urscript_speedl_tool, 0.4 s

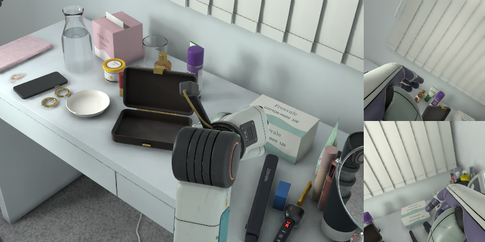R 90 487 637, -26 56 79, 94 -6 34, 39, tips 15 8 118, 15 87 118, 6 37 87, -9 32 78, -19 32 71. L -416 447 978, 93 31 -19, -21 3 -98, 93, tips 15 10 122, 21 -103 119, 4 -105 123, -13 -106 119, -28 -101 98. Camera 816, 2 61 79, 100 -3 0

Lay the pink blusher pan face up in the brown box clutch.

speedl(in_tool([-0.014, 0.012, 0.213, 0.17, -0.56, -0.36]), a=5) # right
rq_move(189) # right
set_thumb([0.004, 0.019, -0.012]) # right
set_index([0.004, -0.019, -0.019]) # right
set_middle([0.000, 0.000, 0.000]) # right
set_ring([0.000, 0.000, 0.000]) # right
set_little([0.000, 0.000, 0.000]) # right
speedl(in_tool([0.000, 0.000, 0.000, 0.00, 0.00, 0.00]), a=5) # left
rq_move(0) # left
set_thumb([0.000, 0.000, 0.000]) # left
set_index([0.000, 0.000, 0.000]) # left
set_middle([0.000, 0.000, 0.000]) # left
set_ring([0.000, 0.000, 0.000]) # left
set_little([0.000, 0.000, 0.000]) # left
